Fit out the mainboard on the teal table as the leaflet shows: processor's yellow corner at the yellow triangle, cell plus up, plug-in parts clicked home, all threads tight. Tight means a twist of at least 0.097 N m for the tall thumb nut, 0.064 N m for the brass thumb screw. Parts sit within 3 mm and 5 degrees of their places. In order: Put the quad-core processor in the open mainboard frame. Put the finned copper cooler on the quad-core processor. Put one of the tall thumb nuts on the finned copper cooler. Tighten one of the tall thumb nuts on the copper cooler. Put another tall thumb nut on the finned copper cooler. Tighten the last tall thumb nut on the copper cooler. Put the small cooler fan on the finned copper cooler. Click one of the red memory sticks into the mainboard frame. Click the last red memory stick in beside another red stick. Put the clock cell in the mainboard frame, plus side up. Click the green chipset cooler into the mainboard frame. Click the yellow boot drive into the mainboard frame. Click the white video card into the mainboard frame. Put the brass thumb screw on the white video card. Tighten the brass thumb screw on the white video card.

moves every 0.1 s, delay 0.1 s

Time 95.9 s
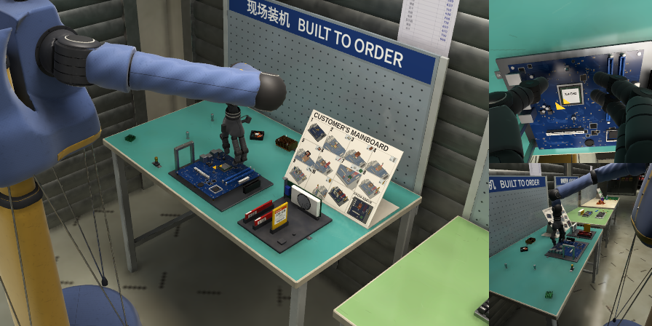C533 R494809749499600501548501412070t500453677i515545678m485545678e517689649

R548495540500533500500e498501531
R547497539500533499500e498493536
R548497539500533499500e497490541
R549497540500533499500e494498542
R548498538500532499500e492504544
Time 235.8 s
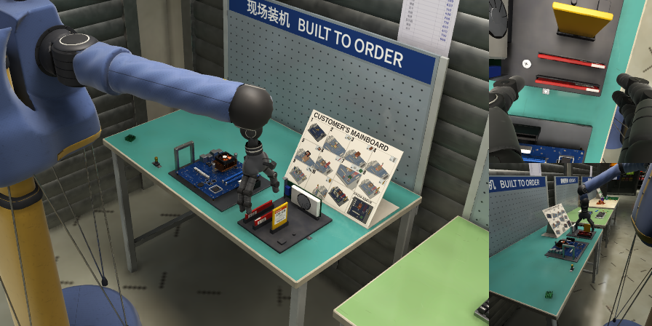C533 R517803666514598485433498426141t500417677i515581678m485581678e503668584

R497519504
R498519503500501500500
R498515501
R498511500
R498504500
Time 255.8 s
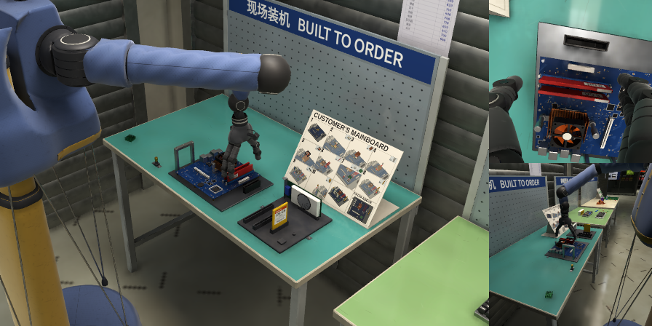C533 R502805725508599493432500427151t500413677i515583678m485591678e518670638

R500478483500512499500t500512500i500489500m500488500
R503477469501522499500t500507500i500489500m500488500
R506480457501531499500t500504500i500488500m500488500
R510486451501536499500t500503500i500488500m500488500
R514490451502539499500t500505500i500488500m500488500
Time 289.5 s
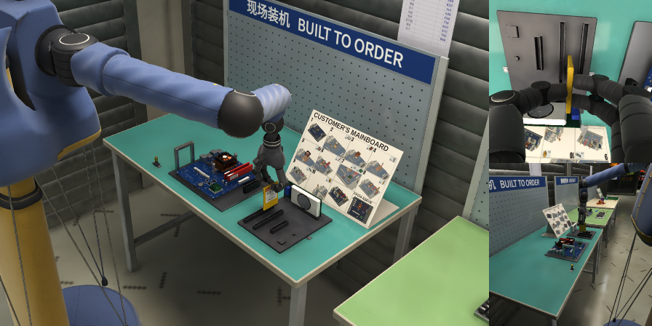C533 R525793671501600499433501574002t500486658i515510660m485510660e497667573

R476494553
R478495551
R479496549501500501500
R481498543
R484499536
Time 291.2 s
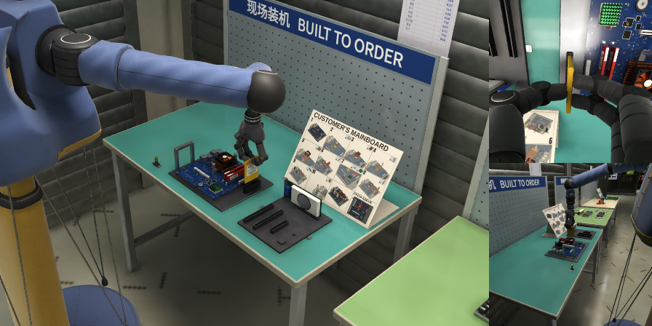C533 R510793709500600500433500574002t500486658i515510660m485510660e513669608

R501501500502501500500
R501503501502501501500
R500503500
R499503501
R498503501
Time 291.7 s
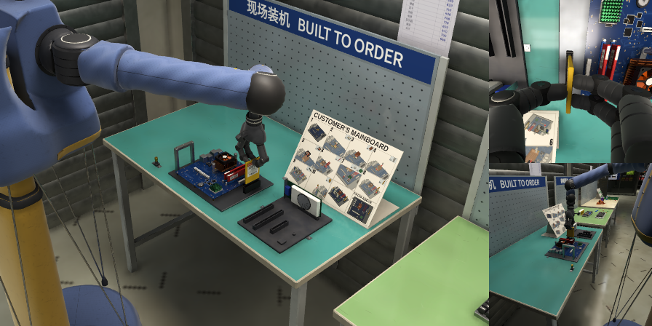C533 R511794709499600502434498575002t500486658i515510660m485510660e512670607

R498503500
R498503500501500500500
R498503499
R499503499
R499503500
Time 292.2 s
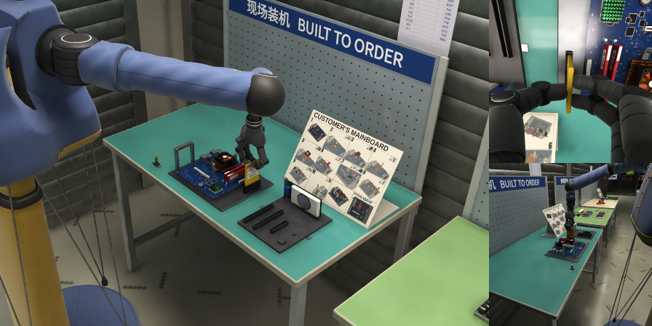C533 R510797709498600502434497575002t500486658i515510660m485510660e512671607

hold
hold
hold
Rt500510495m500491495
R499500500t500514491i500488493m500487492
R499502500i500487493
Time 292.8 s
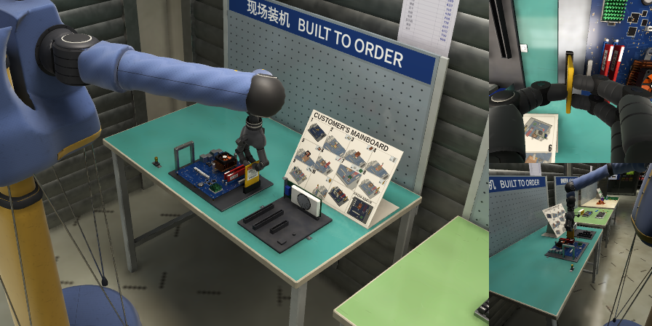C533 R510798709498600502434497575002t500486658i515510660m485510660e512672607

R498504500t500515491m500486492
R498504500
R499503500
R499503500
R498504500
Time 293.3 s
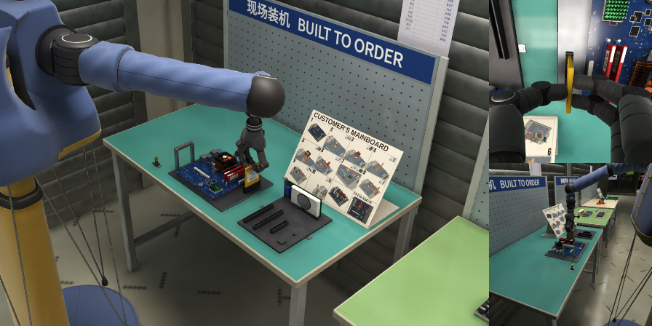C533 R511801709498600502434497575001t500486658i515510660m485510660e512673608

R498504500
R499503500
R499505500
R499507499
R499509499
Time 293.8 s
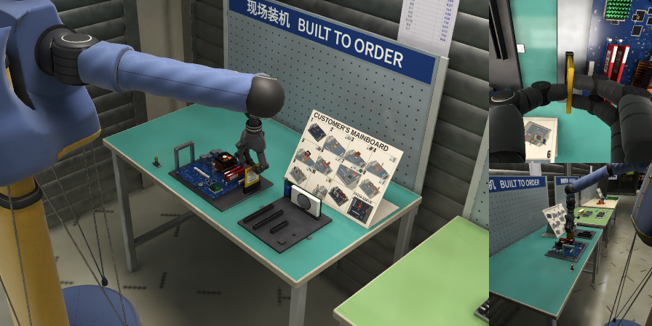C533 R510802709499600502434497575001t500487657i515510659m485510659e513673609

R499510500
R499512500
R500499500500500500500i500487494m500487494
hold
hold
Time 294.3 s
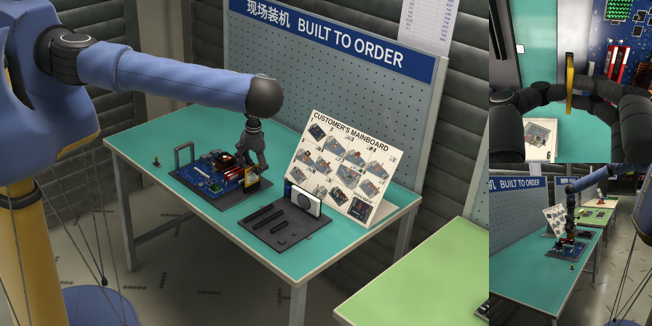C533 R510802709499600502434497575001t500486657i515510659m485510659e512674609

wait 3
Rt500511494i500490495m500490495
R500499500t500503499i500497499m500497499
Rt500499500i500501500m500501500
R500497500t500498500i500502500m500502500
R500490500t500497500i500503500m500503500
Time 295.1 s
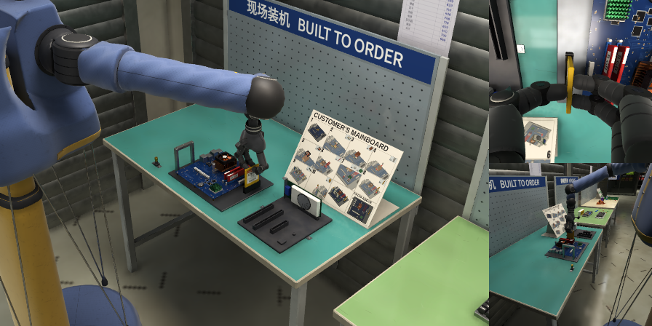C533 R510802709499600503434497575004t500485658i515511660m485511660e512674608

R500481500500499500500t500496500i500505500m500505500
R505477495500494500500t500487502i500515500m500515500
R511478489500487500500t500490501i500513500m500513500
R522485482499477499500i500509500m500509500
R531491477500469499500e494492482
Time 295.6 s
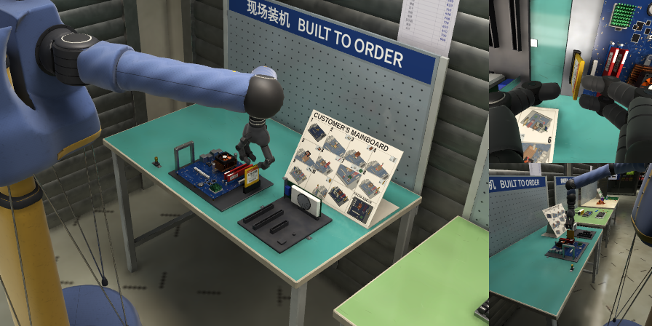C533 R514793706499600503424497565029t500474659i515525660m485525660e511671604

R536497473500464499500
R537499471500463499500
R536500471499463498500
R537501471499463498500
R537502472500462498500
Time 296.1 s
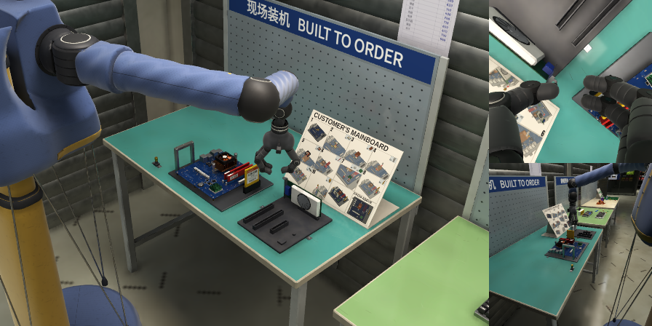C533 R534793691498600501400498504032t500473659i515526660m485526660e508668594

R536503472500463498500e497497492
R534503473499465498500
R530502477499469498500
R523502481500476498500
R517501486500481498500
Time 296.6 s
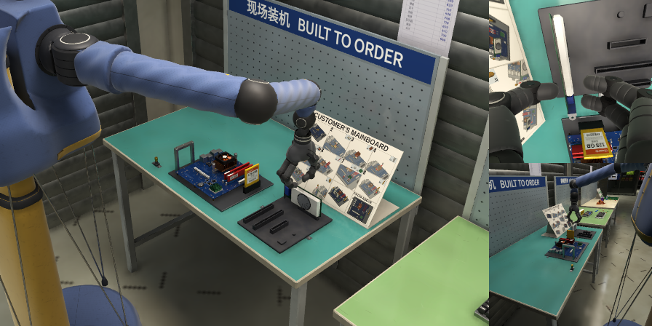C533 R553795677499600500417499444032t500473659i515526660m485527660e506667590

R510500491500488498500
hold
hold
hold
hold
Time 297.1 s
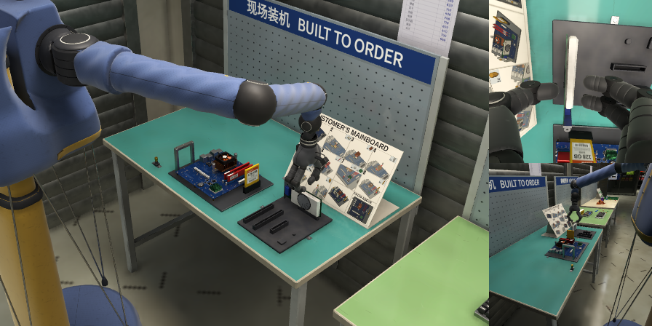C533 R557796674500600500426500433032t500473659i515526660m485527660e505667588

R497506501
R496515502
R496519502
R497518502
R498515501
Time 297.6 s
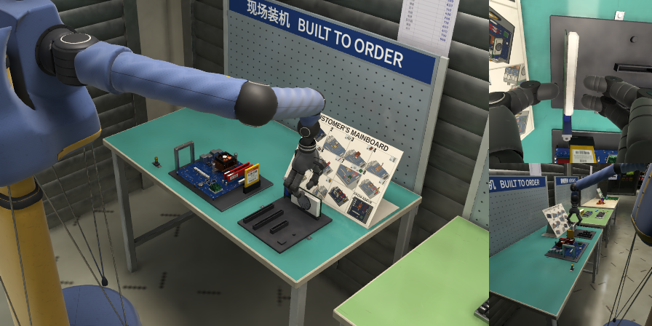C533 R556803675500600500426500433032t500473659i515526660m485527660e506669590

R499510500
R499504500
hold
hold
hold
Rt500506500i500495500m500495500
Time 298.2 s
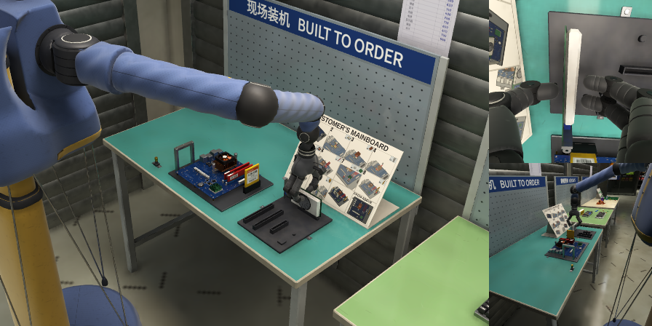C533 R556807675500600500426500433032t500473659i515526660m485527660e507670592

hold
Rt500505500i500495500
Rt500503500i500495500m500495500
Ri500495500m500495500
Rt500502500i500495500m500495500
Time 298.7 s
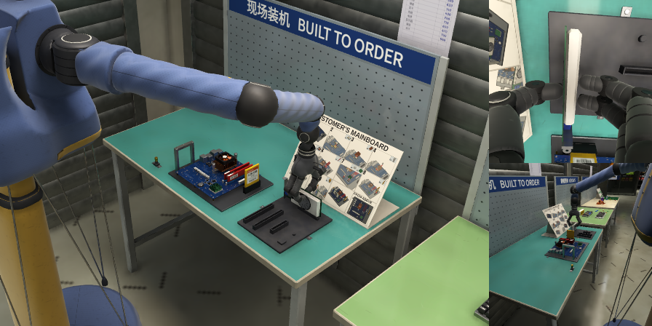C533 R556807675500600500426500433019t500479659i515520660m485520660e507670592

Rt500503500i500495500m500495500
Rt500499500i500499500m500500501
Rt500502498i500498499m500498499
R498499500t500506496i500495497m500495497
Rt500509495i500493496m500493496
hold
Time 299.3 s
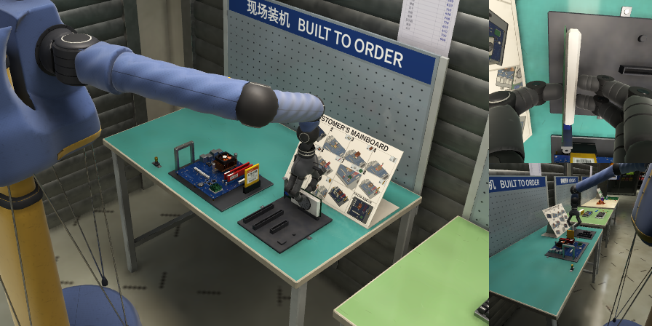C533 R556807675500600500426500433014t500480658i515516660m485517660e506670592

Rt500509496i500493497m500493497
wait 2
Ri500492497m500492497
R498496500
R494489499e500495499
R488483499
R474483499
R458488499
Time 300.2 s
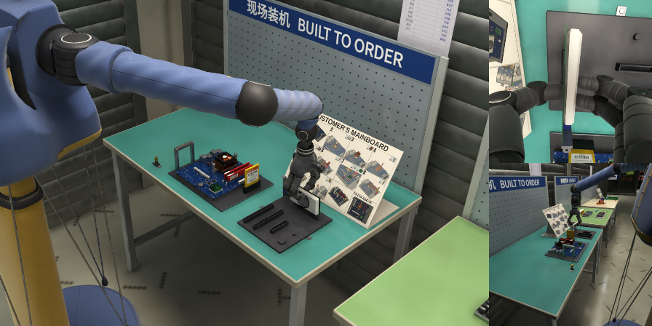C533 R554804675500600500426500433013t500481658i515516660m485516660e506668590

R445489499
R438490499
R434492500
R433493503
R433493506
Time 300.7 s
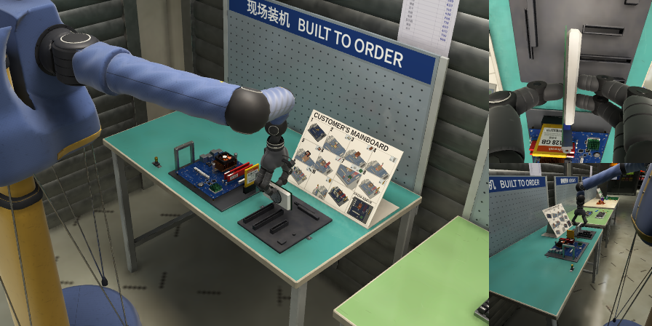C533 R526799674502600500426501433013t500481658i515516660m485516660e500668579

R435493510e501501502
R435494514e506500511
R436494520500500502500e511500521
R440494528
R444494535
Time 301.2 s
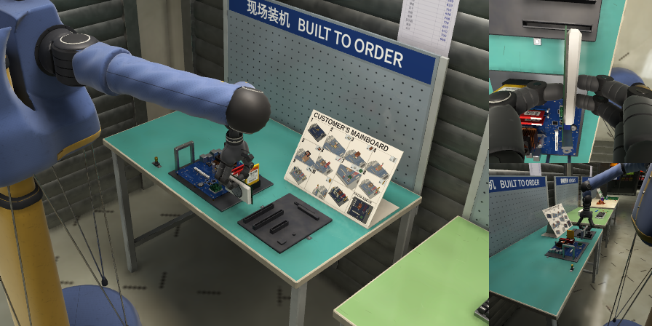C533 R492797681501600500426501433013t500481658i515516660m485516660e502669583

R450495544
R457496550e524503570
R466498554
R471498556
R478500551
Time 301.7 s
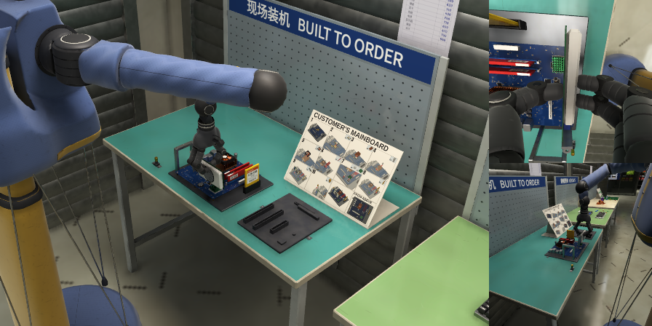C533 R468795705501600500426501433013t500481658i515516660m485516660e515671617

R483502543e505504552
R488505531
R492507521
R496505509
hold
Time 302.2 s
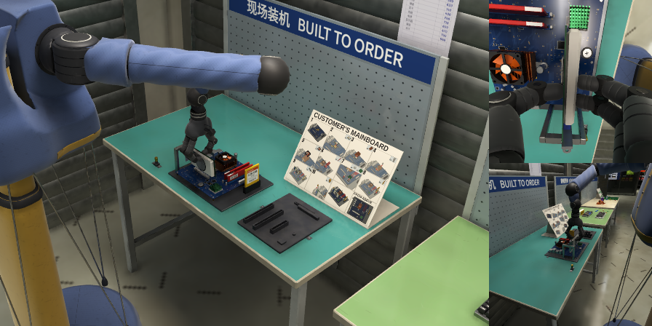C533 R460798725500600500426500433013t500481658i515516660m485516660e518674644

hold
hold
R498498501500501500500
R498499503499501501500
R498500505498500502500
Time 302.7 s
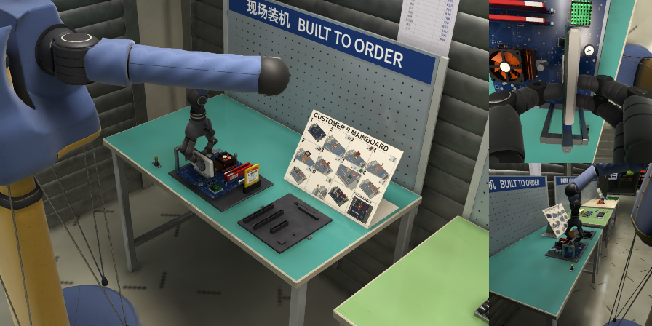C533 R460799726500600500425500433013t500481658i515516660m485516660e518675645

R498500505498500502500
R497500505498500502500
R498500504498500501500
hold
R498499500
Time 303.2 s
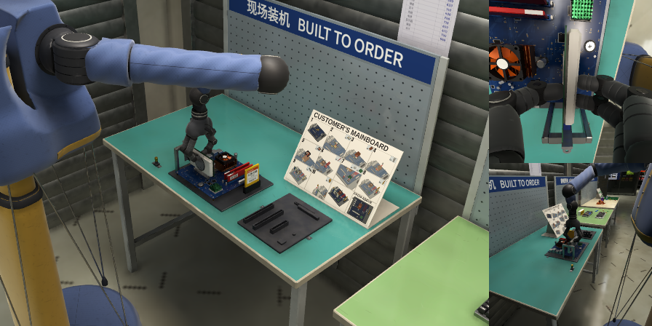C533 R460800728497600496425495434013t500481658i515516660m485516660e518675649

R498500500t500508496i500492495m500492495
R498501500
R498502500
R499502500
R499502500
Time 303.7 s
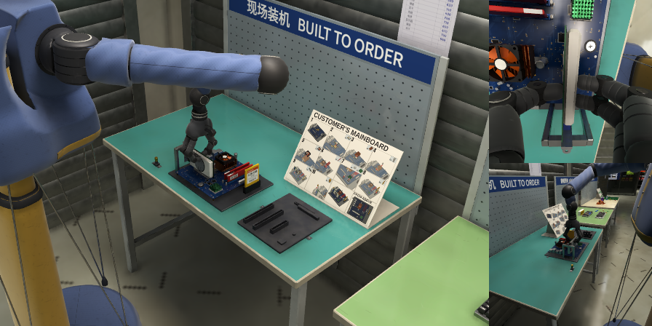C533 R459801729497600496425495434013t500481658i515516660m485516660e518676650

R498501500
R499498500
hold
R498498500
hold
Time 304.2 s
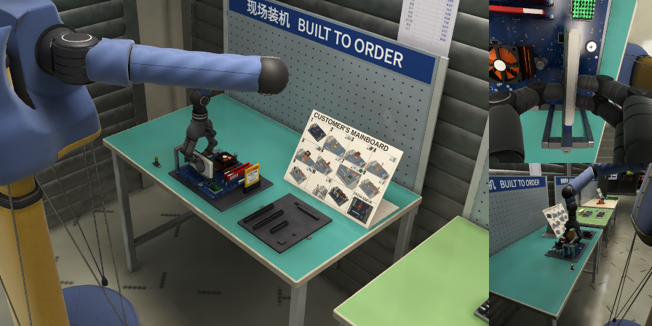C533 R460802729497600496425495434013t500481658i515516659m485516659e518676650

hold
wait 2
R499499500
R499500500500500501500
R498501499
R498501499
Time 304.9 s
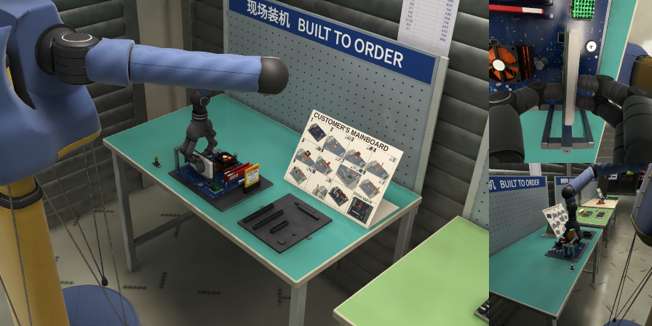C533 R459802729496600496425495434013t500481658i515516659m485516659e518677649

hold
hold
hold
R499499500t500511495i500490494m500490494
R499501500t500514493i500487493m500487493
R498502500
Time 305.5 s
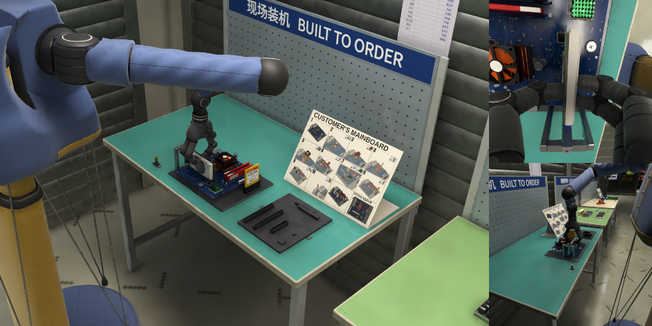C533 R459803728496600496425495434012t500481658i515516659m485516659e518677649

R499503500t500515493i500486493m500486493
R499505500
R499506500
R498507500
R498509500
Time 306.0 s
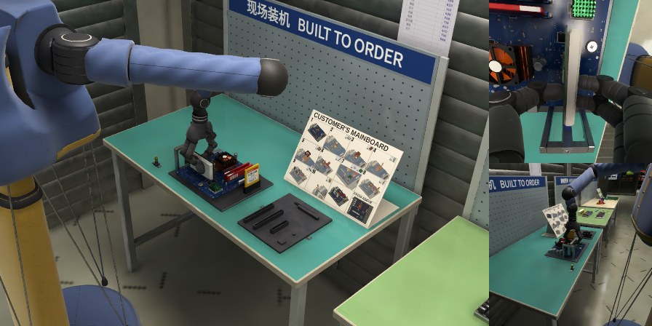C533 R459804728496600497425495434012t500482657i515516659m485516659e518678649

R498510500t500515492i500487494m500487494
R499498500500500500500
hold
hold
hold
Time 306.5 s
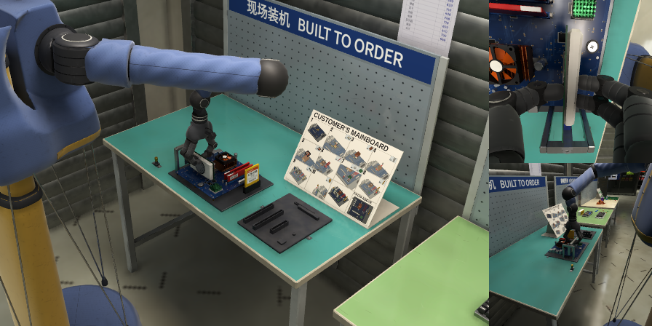C533 R459804728497600497425496433012t500482657i515516659m485516659e518678649

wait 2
R498500500499501501500t500512494i500489495m500490495
R498499500t500504499i500496499m500496499
Rt500499500i500501500m500501500
R498497500t500498500i500502500m500502500
R499489500t500497500i500503500m500503500
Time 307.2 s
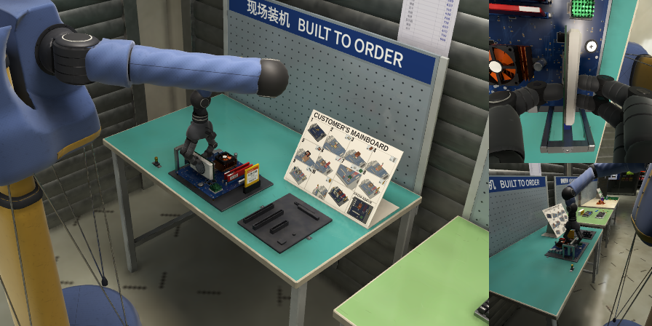C533 R459804728496600496425494434014t500481658i515517660m485517660e518678649

R498481500500499500500t500497499i500504499m500503499
R495476501500496500500t500497499
R490477503500492500500t500498500i500503500m500502500e501477510
R481483509500482500500t500499501m500502501e501474526
R471488515500472500500i500501501e500482537
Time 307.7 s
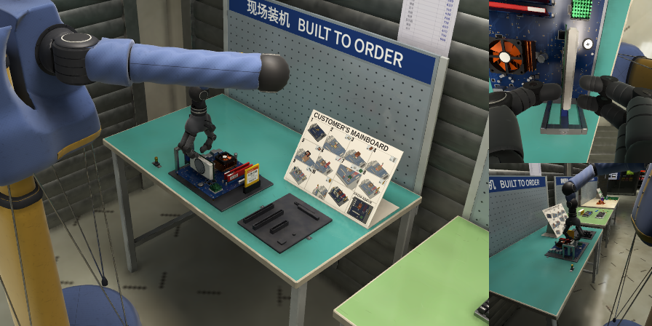C533 R458795729496600496429495430022t500476657i515521659m485521659e518672650

R464492518500465500500e497495544
R461494519501460500500m500501500e494500547
R458497519501457500500e493501550
R457499519502458501500e489501550
R457502520502458501500
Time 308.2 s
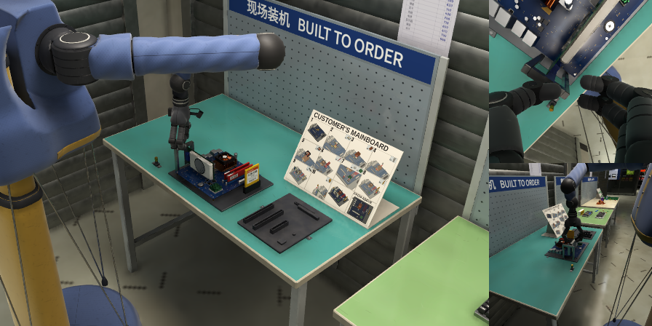C533 R440791738499600496487496401024t500476658i515522660m485522660e516667676

R457504520502458500500
R458508520502458500500
R460514518502460500500
R466521515502466500500e482518537
R473525512502474500500
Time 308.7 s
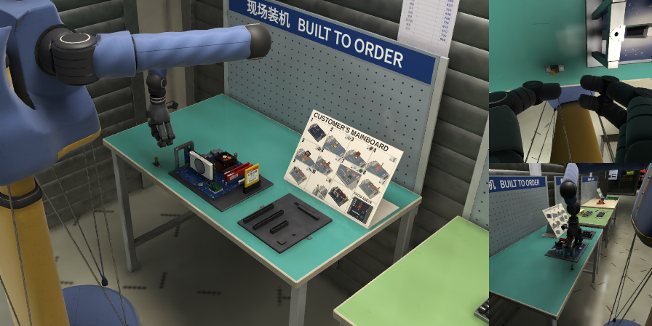C533 R418796749501600498561498420024t500476658i515522660m485522660e506672706

R483524508502484500500
R492520503501492500500
R497511501
hold
hold
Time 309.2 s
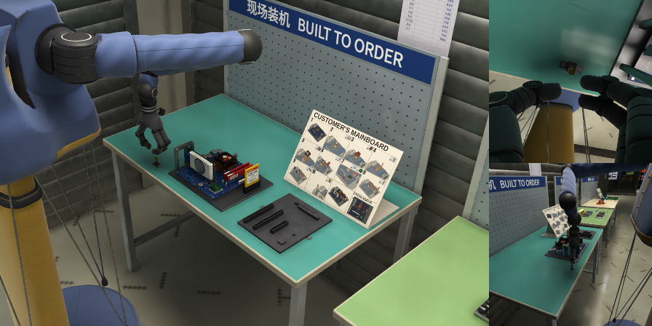C533 R411807753501600499580499440024t500476658i515522660m485522660e501680715

R499499500
hold
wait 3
R498500500
hold
hold
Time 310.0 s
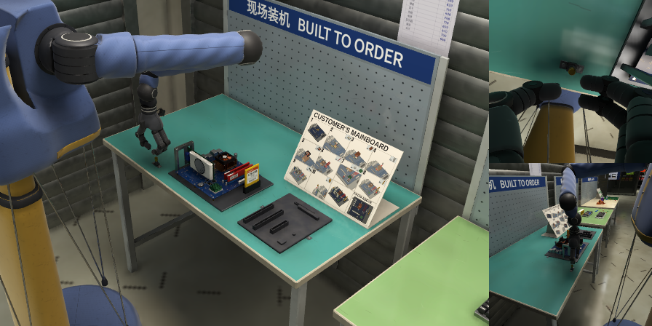C533 R411807753501600499580499440024t500476658i515522660m485522660e501681715

hold
R501507500
R503515501501499501500
R502519501
R501518500
R499515500
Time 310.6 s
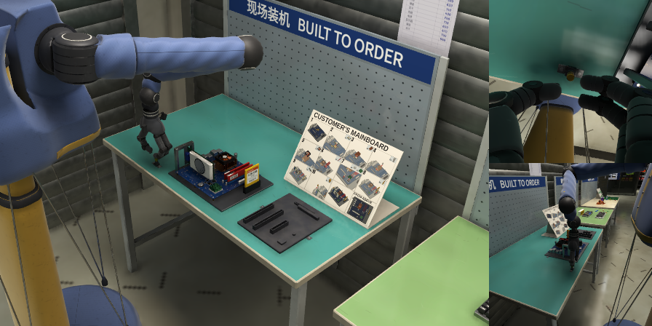C533 R412813754500600500581500441024t500476658i515522660m485522660e501685712

R499511500
hold
R498501500
hold
hold
Rt500504500i500496500m500496500
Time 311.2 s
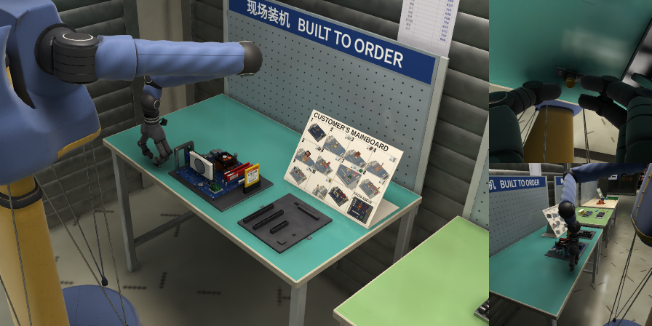C533 R412818754500600500581500441024t500476658i515522660m485522660e501689712

R499498501t500505500i500495500m500495500
Ri500495500m500495500
Rt500503500i500495500m500495500
Rt500503500i500495500m500495500
Ri500495500m500495500
